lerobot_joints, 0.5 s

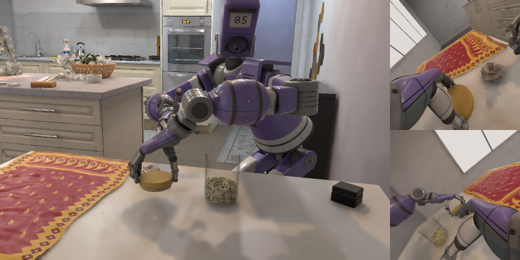R joints 99 20 -77 110 -141 29 -75, 448 225 123, -34 89 -31, 93 36 0, 96, tips 15 -10 124, 21 103 125, 4 104 125, -13 104 121. L joints -49 108 84 86 103 -52 -19, 592 380 63, 0 0 -100, -88 48 0, 82, tips 15 2 125, 22 -95 126, 4 -96 125, -13 -91 121. Torso joints 246. Camera 858 1168 405, -42 -87 -25, -90 43 2
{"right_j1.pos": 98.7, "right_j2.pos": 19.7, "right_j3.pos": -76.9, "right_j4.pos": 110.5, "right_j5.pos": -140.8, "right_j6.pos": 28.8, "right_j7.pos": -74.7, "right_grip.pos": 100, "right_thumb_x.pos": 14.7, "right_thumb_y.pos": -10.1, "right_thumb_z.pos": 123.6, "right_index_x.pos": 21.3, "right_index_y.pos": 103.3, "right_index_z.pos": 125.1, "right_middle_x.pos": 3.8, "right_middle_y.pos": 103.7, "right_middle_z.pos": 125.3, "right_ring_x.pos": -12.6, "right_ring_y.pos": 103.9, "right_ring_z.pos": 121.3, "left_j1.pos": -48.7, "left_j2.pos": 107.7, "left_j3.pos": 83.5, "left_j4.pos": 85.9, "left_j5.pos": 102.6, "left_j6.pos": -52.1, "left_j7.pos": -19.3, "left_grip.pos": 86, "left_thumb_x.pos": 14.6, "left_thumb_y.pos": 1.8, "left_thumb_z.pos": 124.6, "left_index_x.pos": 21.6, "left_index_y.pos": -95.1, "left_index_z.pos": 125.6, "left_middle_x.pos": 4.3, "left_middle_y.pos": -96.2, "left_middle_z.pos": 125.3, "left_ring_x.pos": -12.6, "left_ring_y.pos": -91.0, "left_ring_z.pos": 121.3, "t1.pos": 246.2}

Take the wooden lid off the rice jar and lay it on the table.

{"right_j1.pos": 105.4, "right_j2.pos": 39.7, "right_j3.pos": -78.9, "right_j4.pos": 123.9, "right_j5.pos": -127.7, "right_j6.pos": 24.9, "right_j7.pos": -79.8, "right_grip.pos": 100, "right_thumb_x.pos": 14.8, "right_thumb_y.pos": -10.1, "right_thumb_z.pos": 123.1, "right_index_x.pos": 21.2, "right_index_y.pos": 103.4, "right_index_z.pos": 125.3, "right_middle_x.pos": 3.8, "right_middle_y.pos": 103.8, "right_middle_z.pos": 125.2, "right_ring_x.pos": -12.6, "right_ring_y.pos": 104.1, "right_ring_z.pos": 121.2, "left_j1.pos": -49.3, "left_j2.pos": 108.3, "left_j3.pos": 77.3, "left_j4.pos": 85.4, "left_j5.pos": 104.3, "left_j6.pos": -45.4, "left_j7.pos": -21.2, "left_grip.pos": 71, "left_thumb_x.pos": 15.6, "left_thumb_y.pos": -31.2, "left_thumb_z.pos": 123.6, "left_index_x.pos": 19.6, "left_index_y.pos": -74.1, "left_index_z.pos": 126.6, "left_middle_x.pos": 3.9, "left_middle_y.pos": -85.4, "left_middle_z.pos": 125.2, "left_ring_x.pos": -12.4, "left_ring_y.pos": -86.9, "left_ring_z.pos": 121.5, "t1.pos": 246.3}
